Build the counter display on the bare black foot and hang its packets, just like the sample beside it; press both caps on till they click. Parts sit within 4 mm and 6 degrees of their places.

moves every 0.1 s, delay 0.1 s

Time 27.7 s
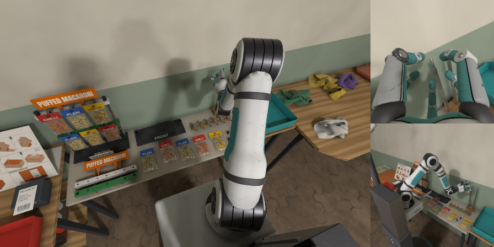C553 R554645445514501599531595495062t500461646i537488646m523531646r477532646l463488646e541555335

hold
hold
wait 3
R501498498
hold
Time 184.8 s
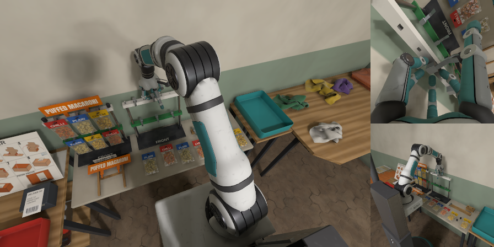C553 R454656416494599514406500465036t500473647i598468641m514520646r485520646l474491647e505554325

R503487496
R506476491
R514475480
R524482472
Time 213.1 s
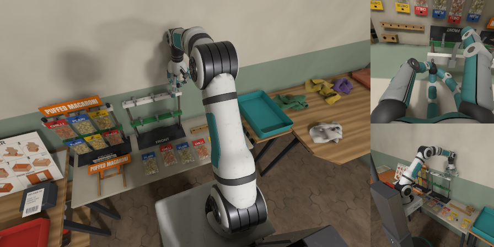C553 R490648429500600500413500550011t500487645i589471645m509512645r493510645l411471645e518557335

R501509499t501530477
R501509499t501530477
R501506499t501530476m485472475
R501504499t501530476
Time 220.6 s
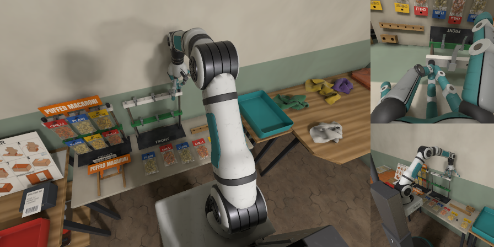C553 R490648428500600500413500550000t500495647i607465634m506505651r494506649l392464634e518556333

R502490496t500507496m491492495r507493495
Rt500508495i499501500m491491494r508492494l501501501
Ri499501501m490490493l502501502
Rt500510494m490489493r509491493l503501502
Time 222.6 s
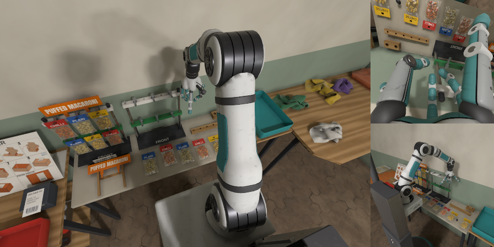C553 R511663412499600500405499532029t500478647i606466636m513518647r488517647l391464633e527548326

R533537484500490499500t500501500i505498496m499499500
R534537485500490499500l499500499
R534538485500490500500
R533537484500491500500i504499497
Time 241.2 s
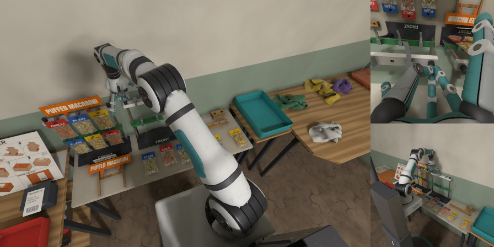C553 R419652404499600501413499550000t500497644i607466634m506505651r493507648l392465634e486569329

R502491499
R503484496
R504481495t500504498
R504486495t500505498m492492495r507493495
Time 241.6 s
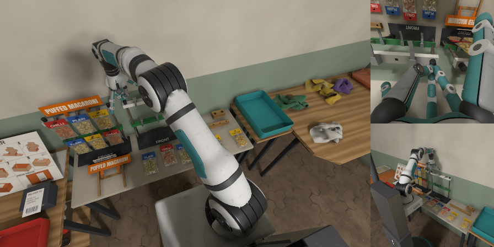C553 R420648402500600500413500550000t500496645i607466634m506505651r493506648l392465634e488568327

Rt500506497m491491494
R501498499t500506497i499500500m490490494r508492494
Rt500507496i499500501m490490493r508491493l499500499
Rt500508495i499500501m489489492r509491493
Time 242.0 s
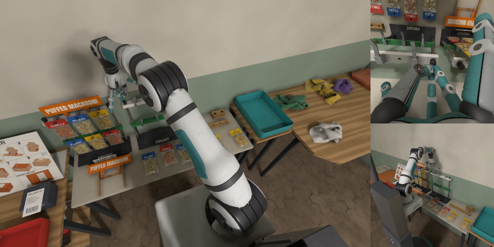C553 R421645402500600500413500550000t500496645i606466635m506505651r493506648l392465634e488566326

Rt500505497i494502505m491492495r507493495l503501503
Rt500501499i495501504m495496497r505497497l503501503
Ri498501501m495497497l501500501
Rt500501499i501499499
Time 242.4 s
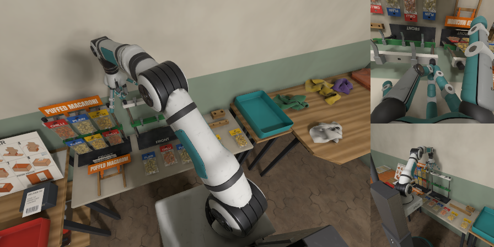C553 R421645402500600500413500550000t500495646i603466638m506504650r493506648l395466637e488566326

Ri503499498l499500499
R504497493t500497500i503499498m497501499r502500498l498500498
R508492481t500480503i507498494m508516503r493514501l496499496
R506494468500502500500t500467502i508498493m520532501r482528501l493498494
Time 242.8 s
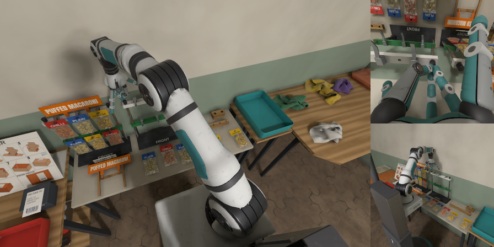C553 R422644398500600500413500550004t500490646i605466636m506505651r492508647l394466635e490562323

R499504458500505500500t500462500m523536497r480530500l493498494
R492516454500508500500t500473498i507498493m519527495r484523499l495498496
R488523454500511500500i506498494
R486526458500516500500i503499498
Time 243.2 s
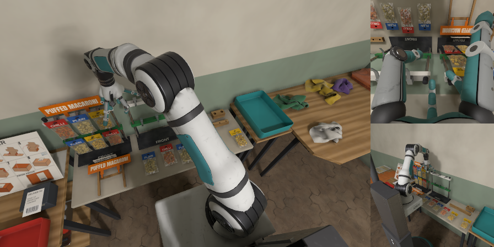C553 R419650379500600501420500560078t500452646i609465633m527538648r473537647l387463629e491554314

R486528464500521500500t500499500m501502499
R487529471500524501500i504499496m500500499
R488530477500525501500i503499497
R489528481499526500500
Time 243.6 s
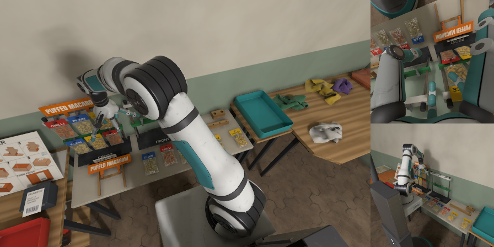C553 R414662367500600501441499581082t500451646i611464630m528540647r472539647l387463629e488554311

R489527484499526500500t500501500m500499500
R490526487500526501500
R490526487500526501500
R491526488500526500500
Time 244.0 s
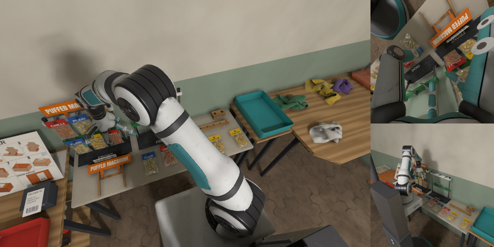C553 R408674361500600500477500597081t500452646i613464629m528539647r472539647l387463629e482559311

R491526489500526500500
R490526489500526501500
R490525489501526501500
R490525489501526500500
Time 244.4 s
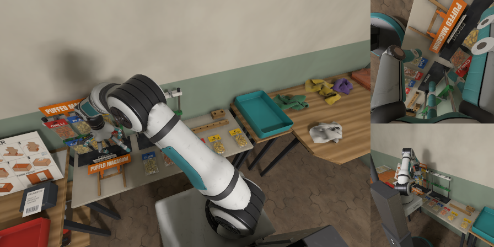C553 R403687355500600500521500598081t500452646i613464629m528539647r472539647l387463629e475567311

R490526488500526500500
R491526489500526501500
R491525489500525501500
R491525489500525500500
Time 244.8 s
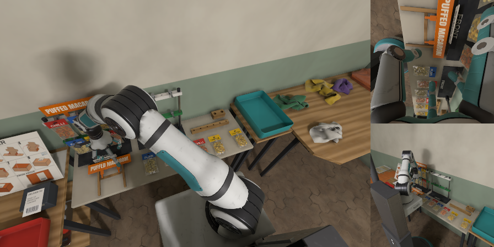C553 R398699351501600500557500582081t500452646i613464629m528539647r472539647l387463629e469574311

R490526489500526500500
R490526489500526501500
R490525488501526501500
R491525489501526500500
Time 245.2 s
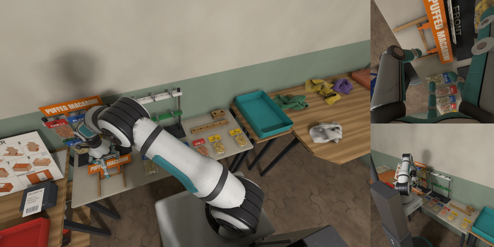C553 R394710347501600500582500558081t500452646i613464629m528539647r472539647l387463629e465581310

R490525489500526500500
R490525489500525501500
R492522490500522501500
R494521493500519501500
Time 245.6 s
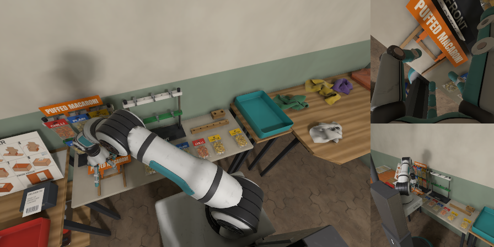C553 R390721342501600500597499523081t500452646i613464629m528539647r472539647l387463629e460591309

R494521497500515501500
R495519500500509500500
R497515503
R499509504
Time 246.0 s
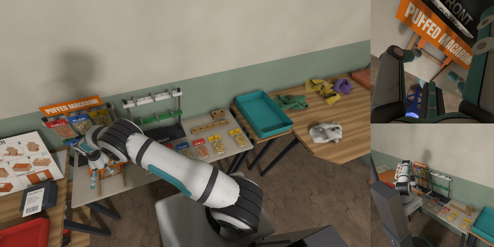C553 R387730341501600499600499504081t500452646i613464629m528539647r472539647l387463629e458600309

R501503502
hold
R502499499
hold
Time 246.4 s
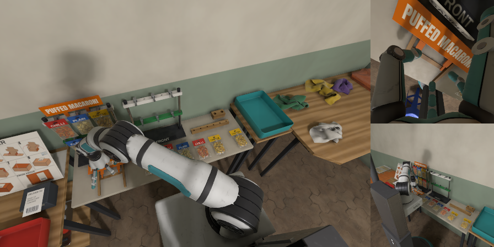C553 R386732342501600500600499504081t500452646i613464629m528539647r472539647l387463629e457603310

Rt500475500i495501503m515521500r496506499l502501501
Rt500474501i482505513l515505511
Rt500464495i479506514m517523497l518506513
Rt500465490i474509515m517523493r498502500l526508515
Rt500470489i473509512m517523491l527509513
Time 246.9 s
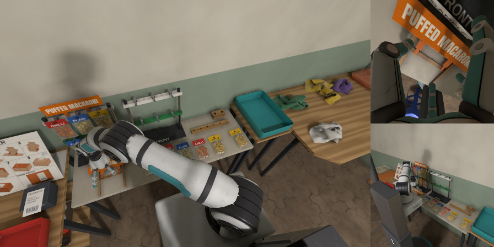C553 R387732342501600500600499504124t500419645i596468641m544561646r468544646l401468639e457603310

Rt500479492i472509509m515520491l522507509
Rt500486493i478507505m511515492l517506504
Rt500488494i483505502m508511494l512504501
Rt500490493i488504500m506509495l509503500
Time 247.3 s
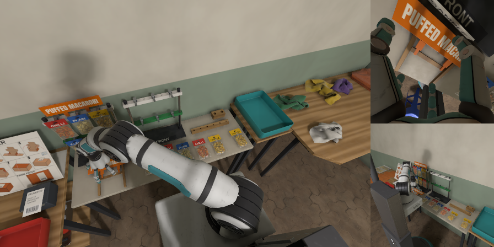C553 R387732342501600500600499504159t500390634i566478652m561584636r467545647l427476650e457603310

Ri490503499m506508495l510503499
Ri491503498m504505496l510503499
Ri492503497l509503498
Ri492503497l509503498
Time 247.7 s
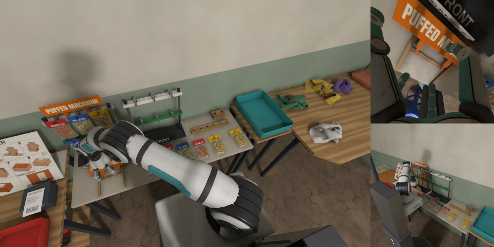C553 R387732342501600500600499504159t500383628i555482651m568593631r467545647l438480649e457603310

Ri493503497l507502498
hold
hold
hold
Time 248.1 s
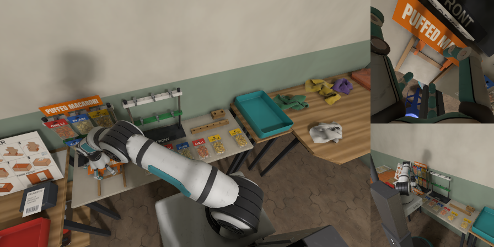C553 R387732342501600500600499504159t500383628i545486647m568594630r467545647l447483647e457603310

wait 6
R499507506
R497516513
R496520516
R496519515
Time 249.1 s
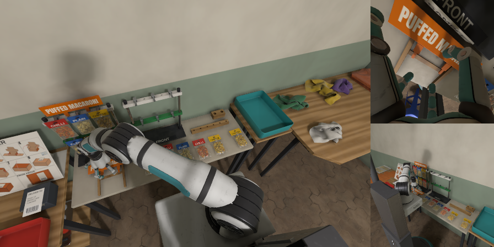C553 R385737346501600499600499504159t500383628i545486647m568594630r467545647l447483647e457612312

R499516509
R501511501
R504505491
R507502482i499499500
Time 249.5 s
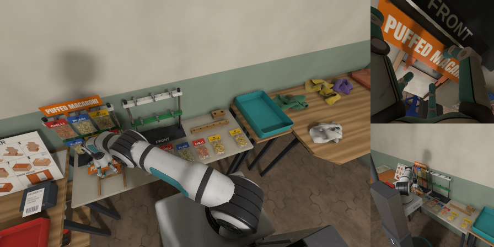C553 R384743349501600500600499504159t500383628i545486647m568594630r467545647l447483647e457619312

R509501476
R510501475i495499500
R510500477i494500500
R509497481i493501500
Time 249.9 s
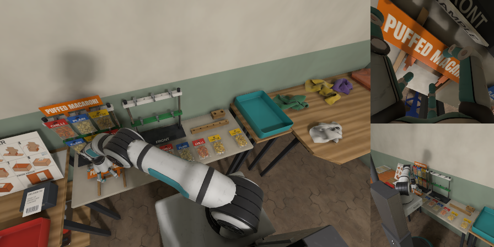C553 R387743341500600500600500504159t500383628i546485646m568594630r467545647l447483647e456612309

R505490492i494502500
R500484504i499502500
R498484509i503500500
R498489509i505500500
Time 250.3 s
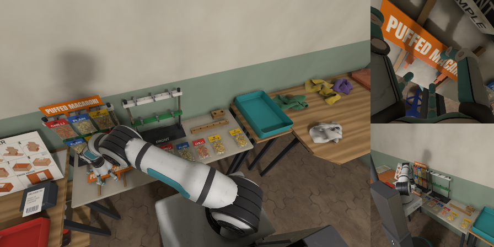C553 R388739338500600500600500504159t500383628i540486646m568594630r467545647l447483647e456606309

Ri504499500
R501497502
hold
hold
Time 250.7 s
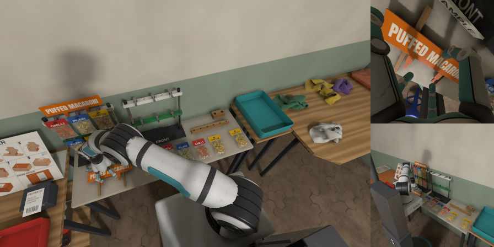C553 R387737340501600500600499504159t500383628i544486646m568594630r467545647l447483647e457606309

R501499499
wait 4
R499506503
R496513506
R497515505
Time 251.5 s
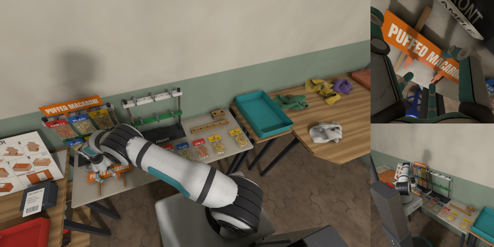C553 R387739341501600499600499504159t500383628i544485646m568594630r467545647l447483647e456611310

R498513503
R500510501
R501507500
R501504499
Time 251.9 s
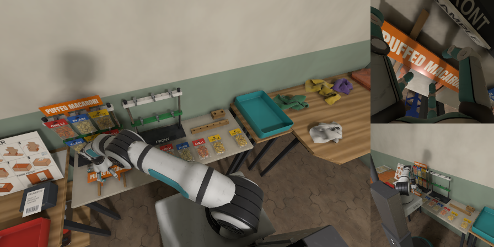C553 R386745343501600499600499504159t500383628i544485646m568594630r467544647l447483647e456616310

Rr501501500
Rr502501500
Rr502502500l499498500
Ri490503500
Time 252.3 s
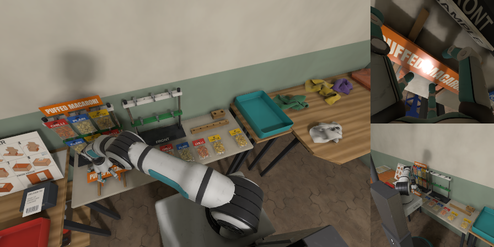C553 R386746343501600499600499504159t500383628i544485646m568594630r467544647l448484647e456617310

Rr512486500l517504499
Ri492503500r512485500l518504499
hold
Ri497501500r506493499l508502499
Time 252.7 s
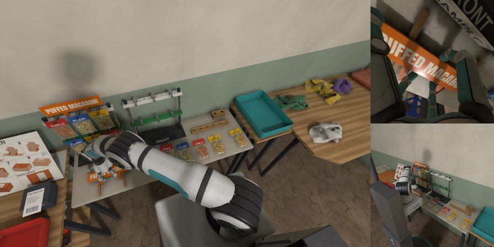C553 R386746343501600499600499504159t500383628i537488647m568594630r476534647l460487646e456617310

Ri494502499r505497499l505500499
Ri490504498r504499499l503499500
Ri486505497l503498500
Ri483506495r504500500
Ri481506494l503497500
Ri480507492r505500499
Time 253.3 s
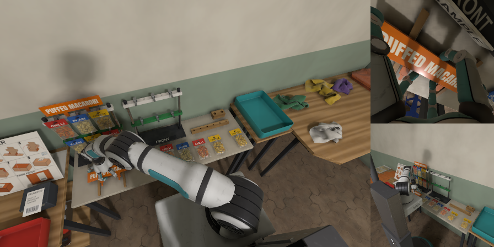C553 R385746343501600500600500504159t500383628i537488647m568594630r476534648l461487647e456617310

hold
hold
R502486498
R504473497
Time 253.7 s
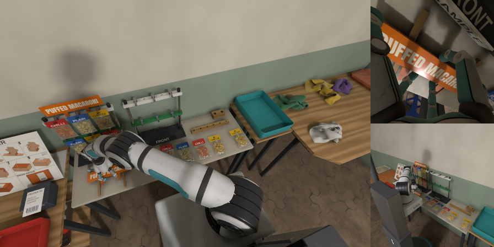C553 R385746343501600499600499504159t500383628i535489647m568594630r475535648l460487648e456617310

R507463499501500502500
R513460502501499503500
R521457508502499506500
R530458514503499509500
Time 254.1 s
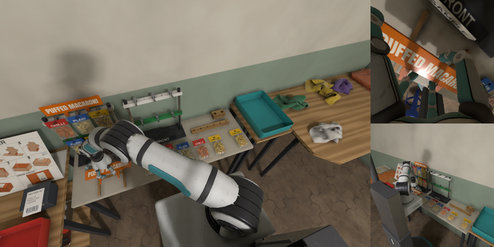C553 R388732343498600500600502505159t500383628i535489646m568594630r475535648l459487648e458600310

R534458517505499510500
R534458516506500510500
R534459515508500510500
R534460516509500511500
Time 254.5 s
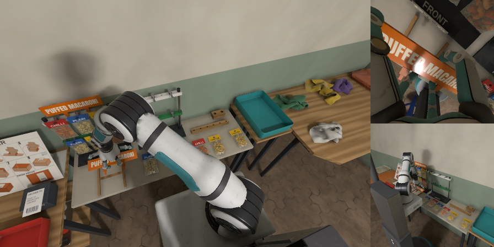C553 R403712351481598509598519507159t500383628i534489646m568594630r474535648l459487648e473569311

R534459516510500511500
R533461515511500509500
R524473510508500506500
R513485505505501504500
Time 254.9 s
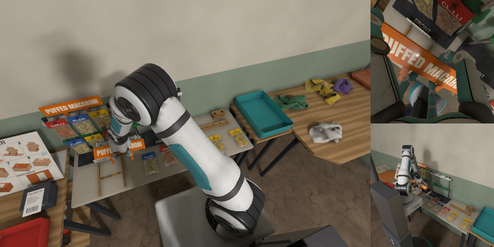C553 R414697357467592522594531510159t500383628i534489646m568594630r474535648l459487648e484556309

R508491504503501502500
R509491505503500502500
R509490504503500502500
R509489503503500502500
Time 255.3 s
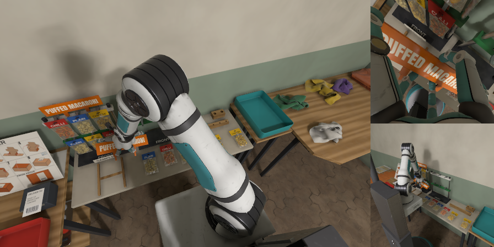C553 R418691360463589528593535512159t500383628i534489646m568594630r474535648l459487648e489552308

R510490504504500502500
R510490505504501502500
R512488505505501503500
R520476509509501505500
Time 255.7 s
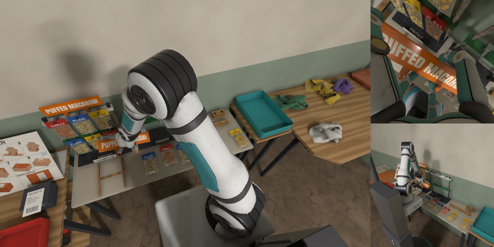C553 R422687362459585533591538513159t500383628i534489646m568594630r474535648l459487648e493548306

R529465513514502507500
R533461515517502507500
R533463515517502506500
R531464516517503506500
